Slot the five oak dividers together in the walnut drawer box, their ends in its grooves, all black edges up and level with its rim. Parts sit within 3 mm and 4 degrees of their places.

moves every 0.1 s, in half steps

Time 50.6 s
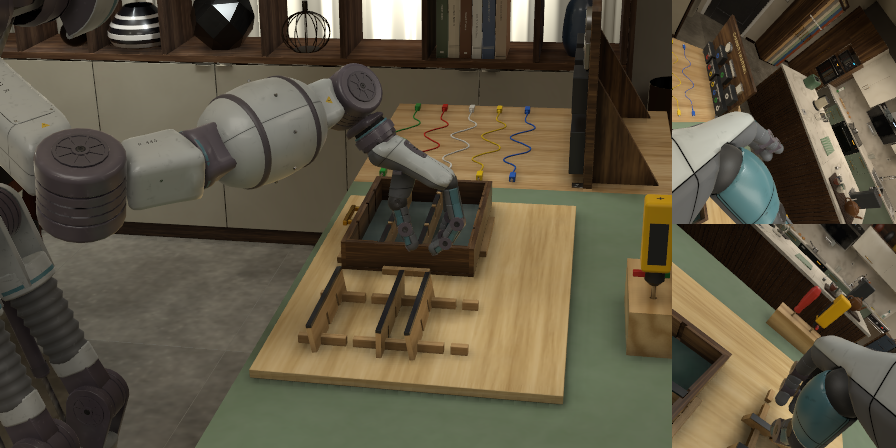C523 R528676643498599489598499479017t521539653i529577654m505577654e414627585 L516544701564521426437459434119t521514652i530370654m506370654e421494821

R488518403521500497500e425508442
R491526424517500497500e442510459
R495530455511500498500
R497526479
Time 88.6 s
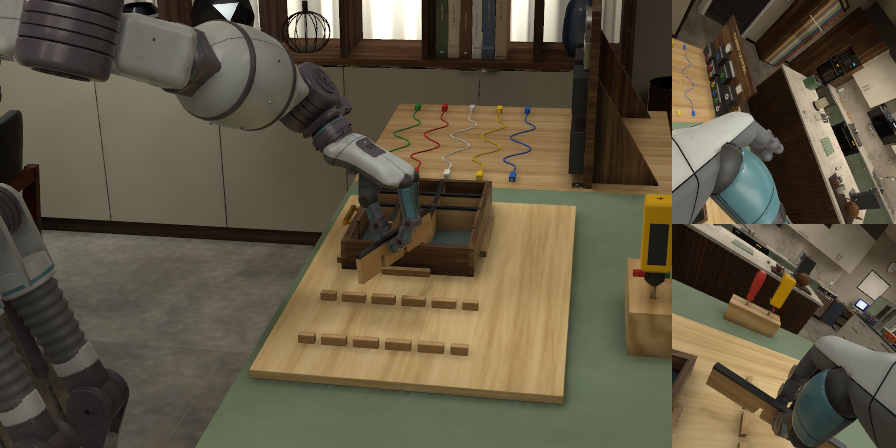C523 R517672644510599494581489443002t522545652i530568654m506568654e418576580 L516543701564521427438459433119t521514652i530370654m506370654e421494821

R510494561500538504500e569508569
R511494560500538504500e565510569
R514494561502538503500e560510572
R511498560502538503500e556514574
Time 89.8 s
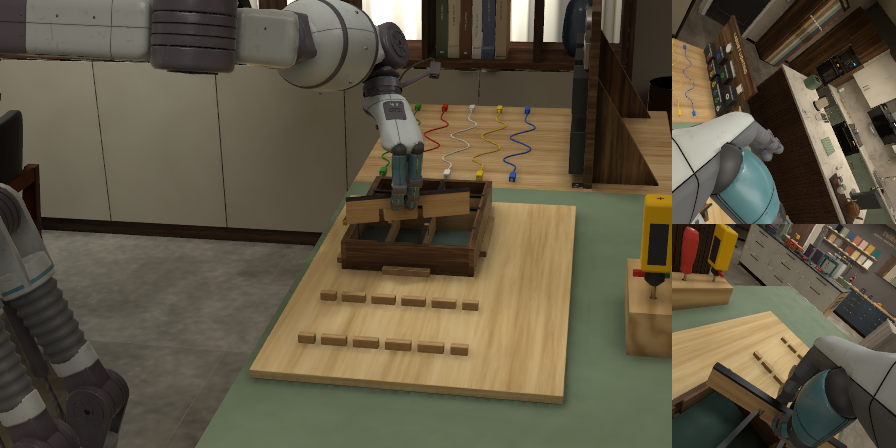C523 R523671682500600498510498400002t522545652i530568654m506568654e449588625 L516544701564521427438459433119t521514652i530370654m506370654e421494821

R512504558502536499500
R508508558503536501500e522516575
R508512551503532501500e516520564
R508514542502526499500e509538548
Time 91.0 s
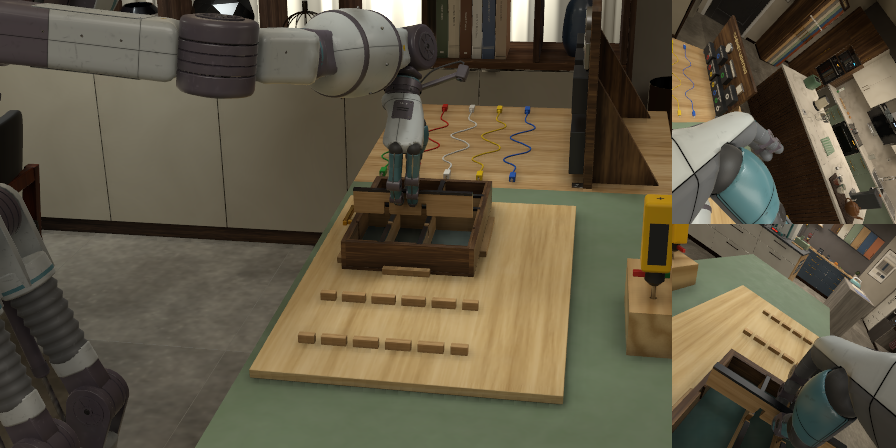C523 R525676696500600500478500402002t522545652i530568654m506568654e454601644 L516544701564521426437459433119t521514652i530370654m506370654e421494821

hold
R500500500
R500504500499498498500
R504510502495498496500
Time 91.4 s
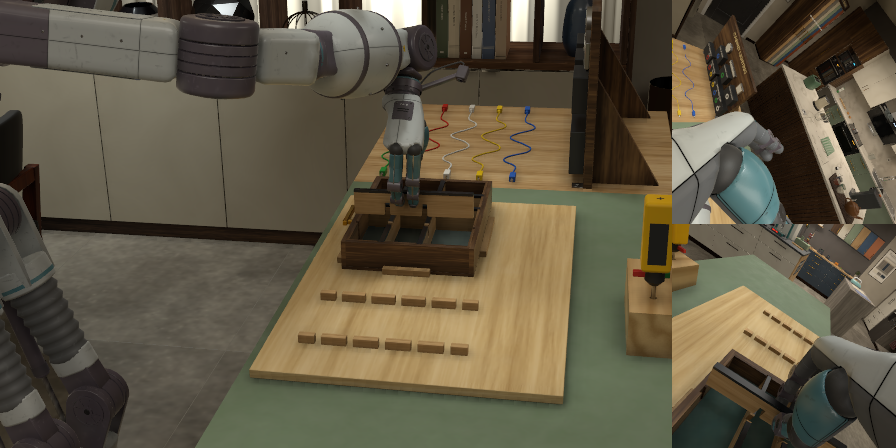C523 R526676696501600500479500402002t522545652i530568654m506568654e454601644 L516544701564521426437459434119t521514652i530370654m506370654e421494821

R504514502495498496500
R502516503495498496500
R503514501
R501512502499500498500
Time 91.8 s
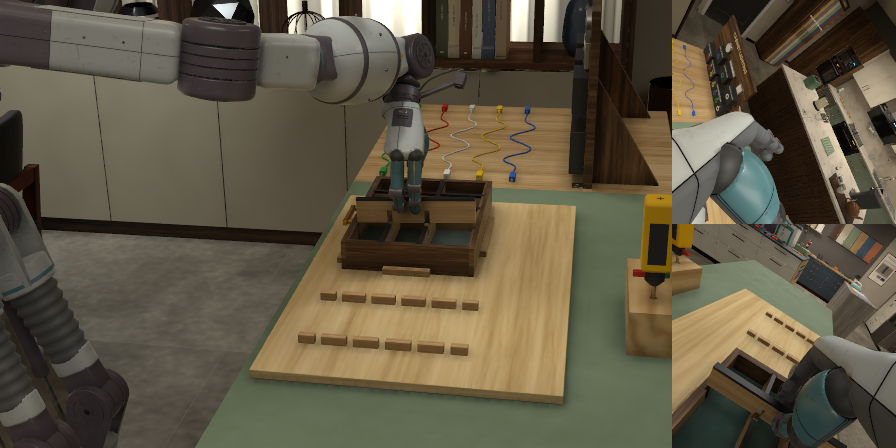C523 R527680696503600497480498402002t522545652i530568654m506568654e454603646 L516544701564521426437459433119t521514652i530370654m506370654e421494821

R498508501
R496506500
R497504499501500502500
R500506500501500506500
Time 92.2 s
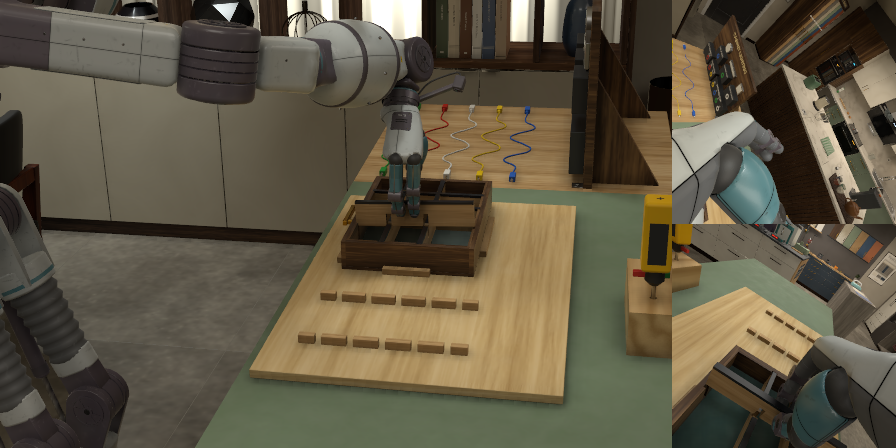C523 R526681696503600497480498402002t522545652i530568654m506568654e454604646 L516544701564521426437459434119t521514652i530370654m506370654e421494821

R503508501503500510500
R504508500503500510500
R504506500501500506500
Rt501517494
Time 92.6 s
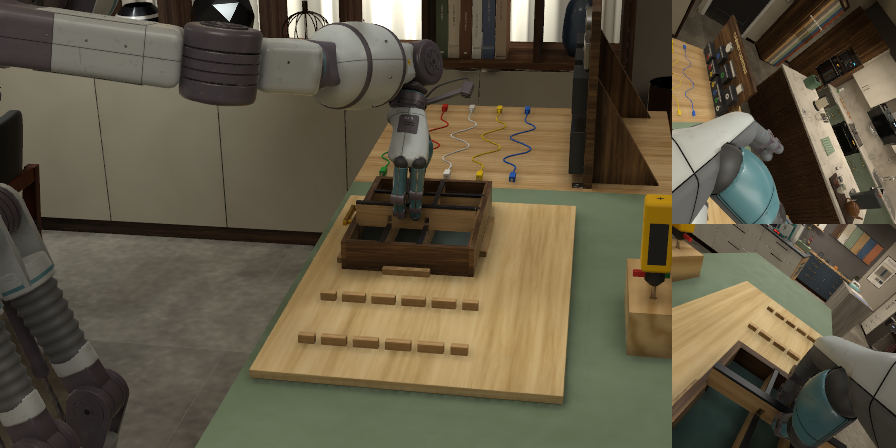C523 R527682697497600499480498402002t522545652i530568654m506568654e454605648 L516544701564521426437459433119t521514652i530370654m506370654e421494821

hold
hold
R500502500t501522492i500485494m501492496
R500504500501500502500t502523492i500484494
R500506500m501491496
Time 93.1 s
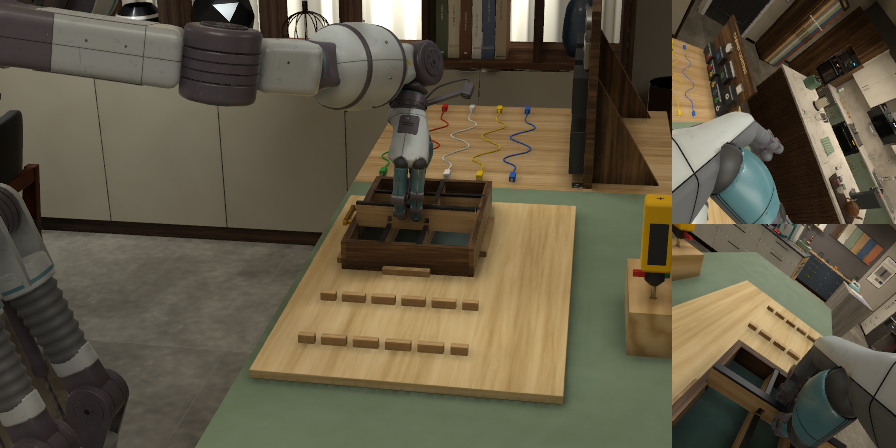C523 R526683697496600499480498402002t522546653i531568655m506568654e454605649 L516544701564521426437459433119t521514652i530370654m506370654e421494821

R500508500499500503500t501523491
R501510502
R501512502
R500514500501498497500
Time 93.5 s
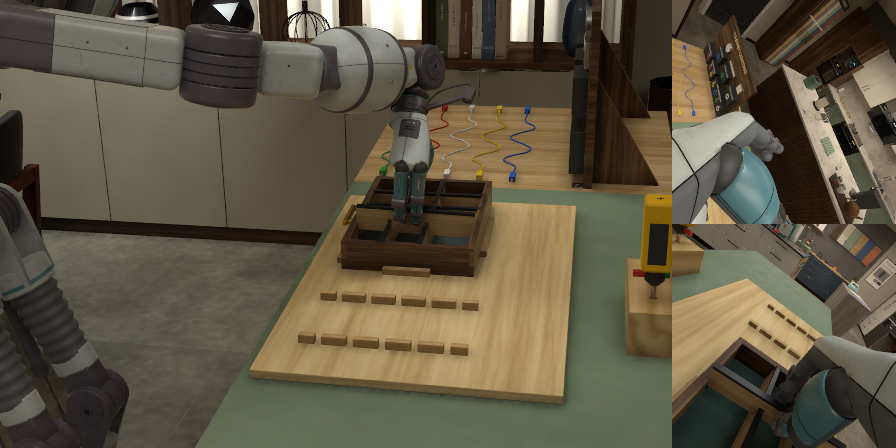C523 R526685697496600498480498402002t522546653i531568655m506568654e454606650 L516544701564521426437459433119t521514652i530370654m506370654e421494821

R500514500
R500512500499500498500
R501512502
R501512502
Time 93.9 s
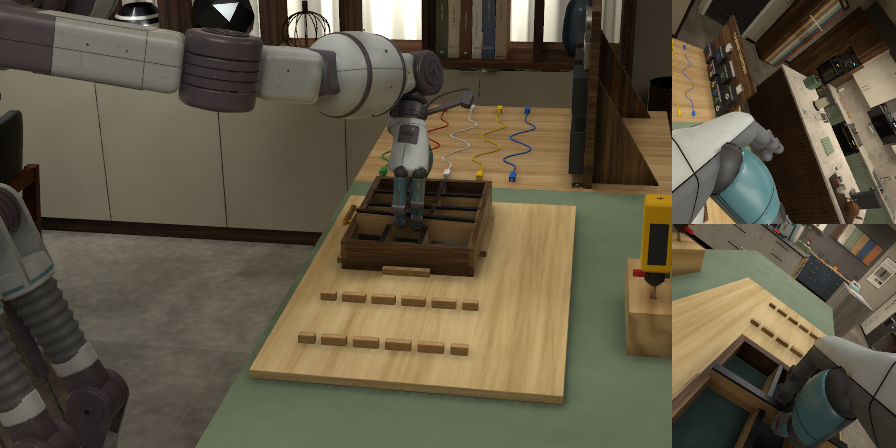C523 R526687697497600498480497402002t522546653i531568655m506568654e454608650 L516544701564521426437459433119t521514652i530370654m506370654e421494821

R500514500
R500514500e498516497
R500514500e496524498
R500514500e496522498
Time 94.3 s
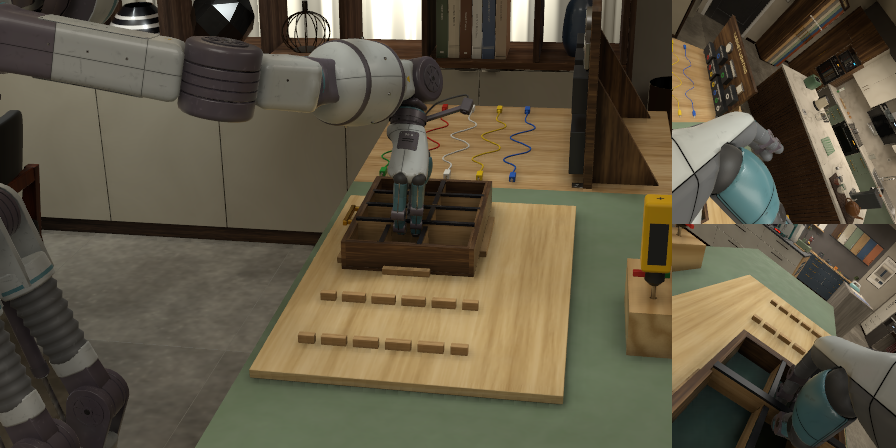C523 R526690697497600498480498402002t522546652i531568655m506568655e453611650 L516544701564521426437459433119t521514652i530370654m506370654e421495821

R501510502e496512500
R500512500e498508501
R500512500e498506501
R500510500e498504501
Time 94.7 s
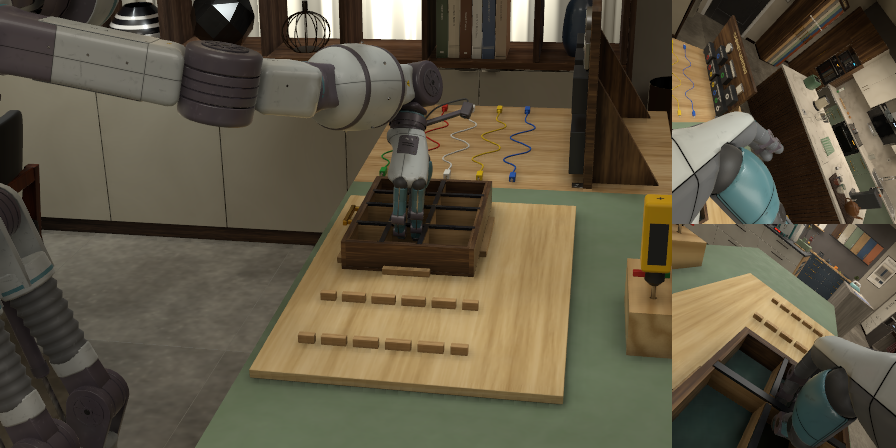C523 R526692697497600498480497402002t522546652i531568655m506568655e453613650 L516544701564521426437459434119t521514652i530370654m506370654e421495821

Rt502523491i498483492
hold
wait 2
R500500500
hold
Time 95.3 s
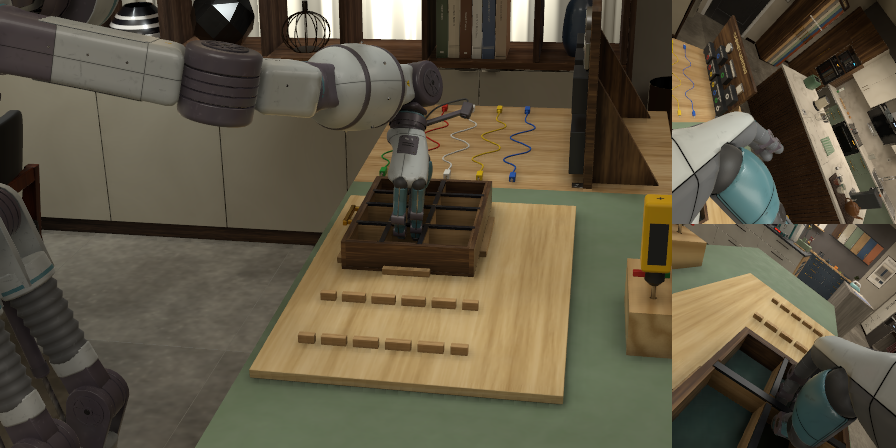C523 R526692697497600498480497402002t522546653i531568654m506568654e453613650 L516544701564521426437459433119t521514652i530370654m506370654e421494821

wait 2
R500502500t501514495i498490496m500495497
R500504500t500502499i500498499m500499499
Rt500499500i501500500m500501500
Ri501501500
Ri500501500m500501500
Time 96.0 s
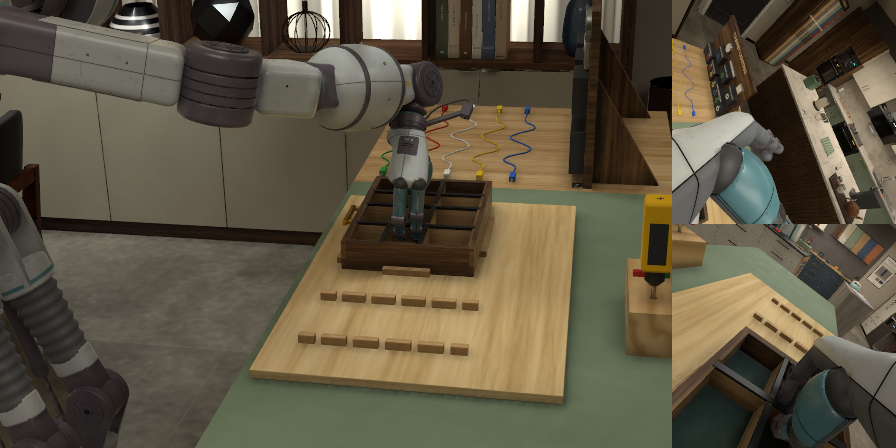C523 R526692697497600498480497402006t522543653i531570655m506570655e453613650 L516544701564521426437459433119t521514652i530370654m506370654e421494821

Rt500499500i500501500m500501500
Rt500496500i500504500m500504500
Rt500491500i499510500m500510500
Rt500489500i499514500m500512500
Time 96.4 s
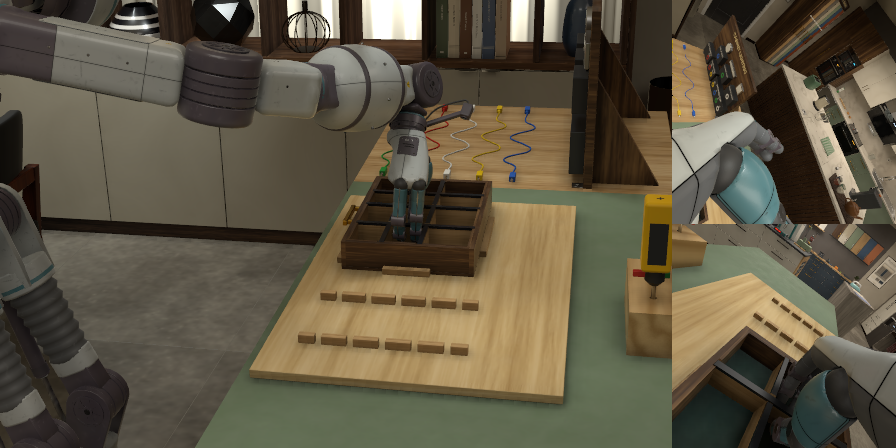C523 R526692697497600498480497402018t522538653i531577654m506577654e453613650 L516544701564521426437459434119t521514652i530370654m506370654e421494821

Ri499510500m500510500
Rt500497500
hold
R501498502
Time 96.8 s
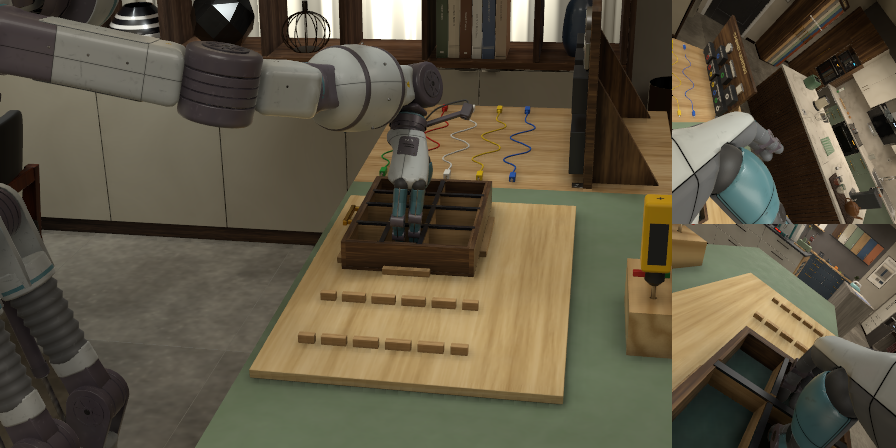C523 R526692697497600498480497402031t522532653i530584654m506584654e453613650 L516544701564521426437459434119t521514652i530370654m506370654e421494821

R500492500
R500476500
R499452498
R491432496e503458477
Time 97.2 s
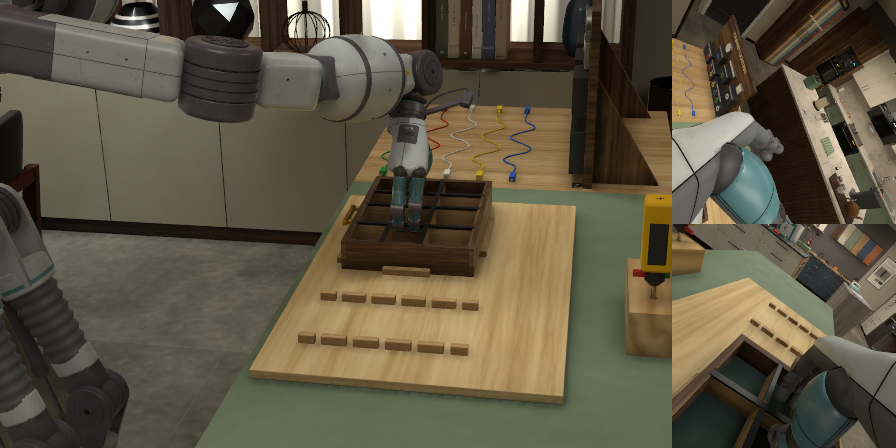C523 R526685697497600498480498402031t522532653i530584654m506584654e453611649 L516544701564521426437459434119t521514652i530370654m506370654e421494821

R477418492e501434462
R458416487500500500500e499416450
R438420480e493410439
R426428476e487408436
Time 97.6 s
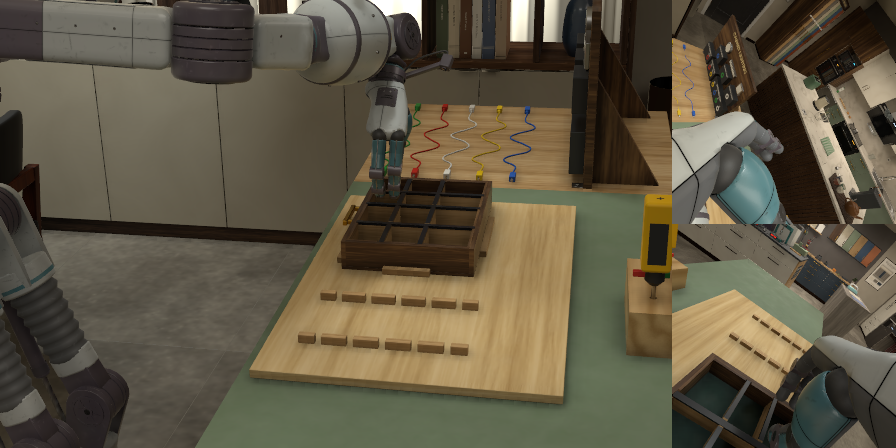C523 R516667693498600498480498402031t522532653i530584654m506584654e453595639 L516544701564521426437459434119t521514652i530370654m506370654e421494821

R424434477e484394447
R432444479e484390463
R453460486e485408481
R471476494e490440494
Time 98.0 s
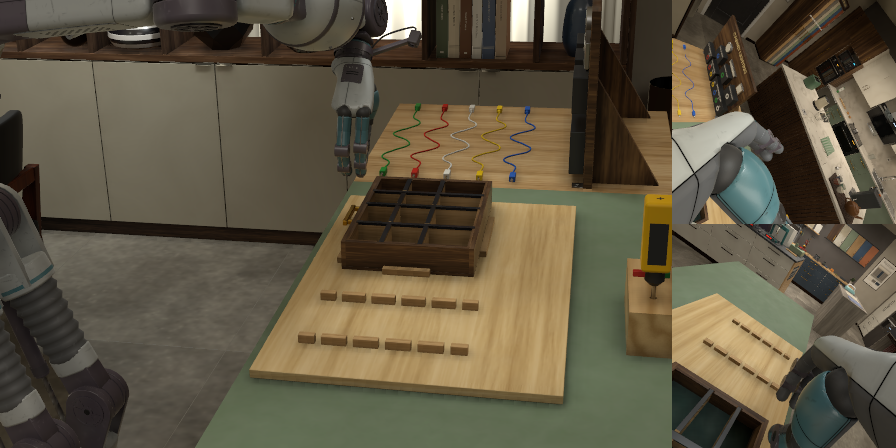C523 R503657690498600498480498402031t522532653i530584654m506584654e450574630 L516543701564521426437459434119t521514652i530370654m506370654e421495821

R489488497e496470500
hold
hold
hold
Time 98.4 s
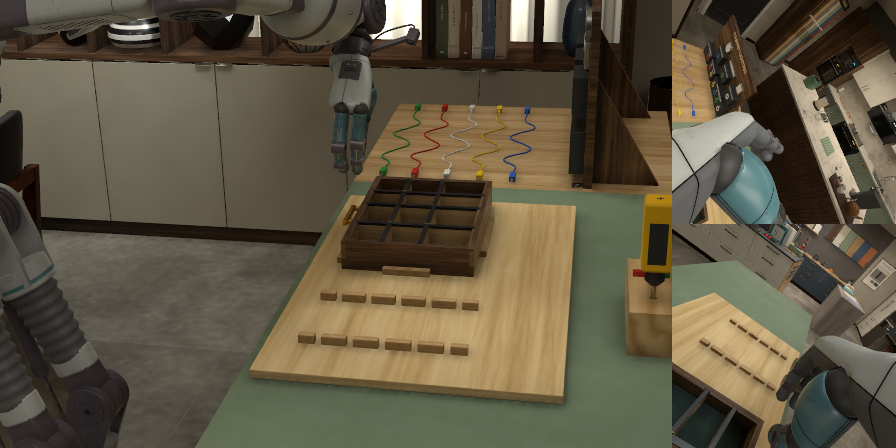C523 R503656690497600498480498402031t522532653i530584654m506584654e449570630 L516544701564521426437459434119t521514652i530370654m506370654e421495821

hold
hold
hold
R500502500
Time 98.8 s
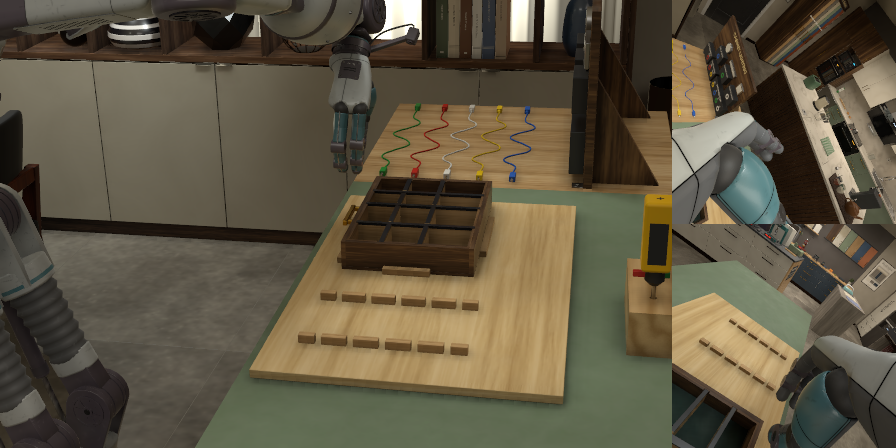C523 R502656690497600498480498402031t522532653i530584654m506584654e449570630 L516544701564521426437459434119t521514652i530370654m506370654e421495821

hold
hold
hold
hold
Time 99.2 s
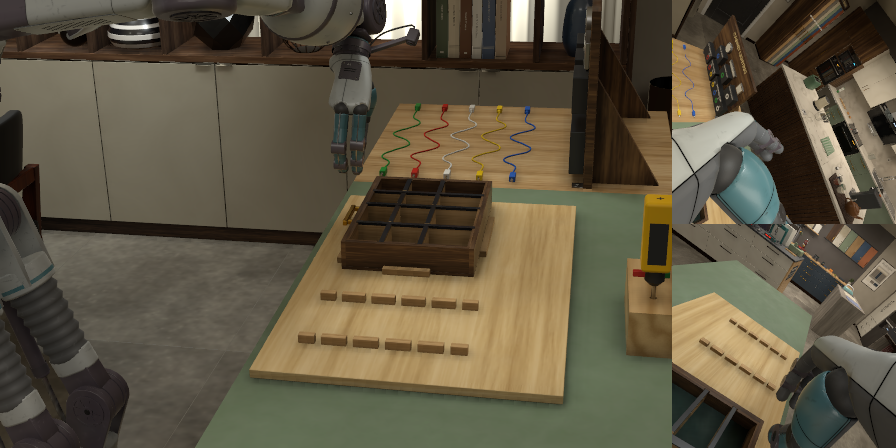C523 R503656690497600498480498402031t522532653i530584654m506584654e449570630 L516544701564521426437459434119t521514652i530370654m506370654e421495821

hold
hold
hold
hold
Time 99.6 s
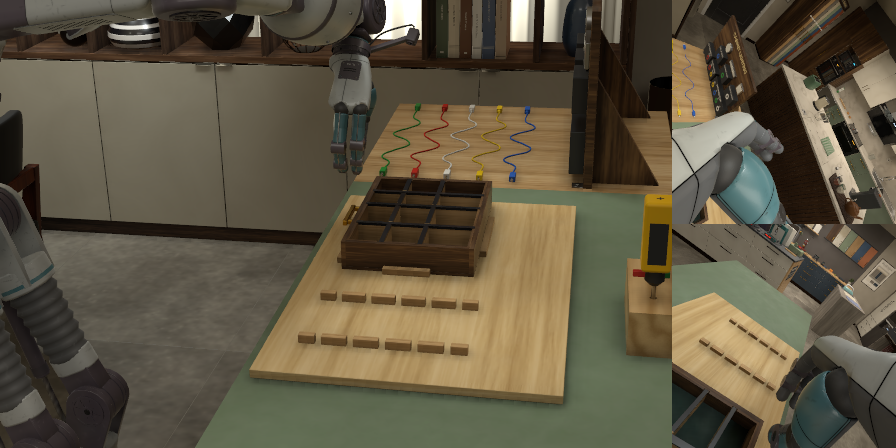C523 R503656690497600498480498402031t522532653i530584654m506584654e449570630 L516544701564521426437459434119t521514652i530370654m506370654e421495821

done
